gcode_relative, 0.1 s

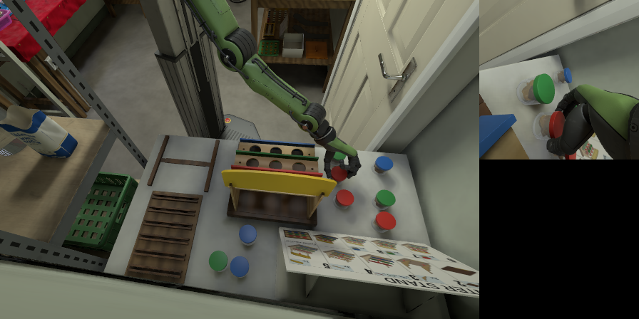R 681 -274 50, 29 -51 -81, 87 50 0, 45, tips 15 16 125, 24 77 125, 6 76 125, -10 41 64. Base. Camera 599 -722 741, -29 43 -85, 88 48 -6

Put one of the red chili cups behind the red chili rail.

G91 G1 X0.0 Y0.0 Z0.9 A0.0 B0.0 C0.0 S30.0
M100 (index) -0.4 -1.2 -0.1
M100 (middle) 0.0 -1.5 -0.1
M100 (ring) 0.0 0.0 -1.5
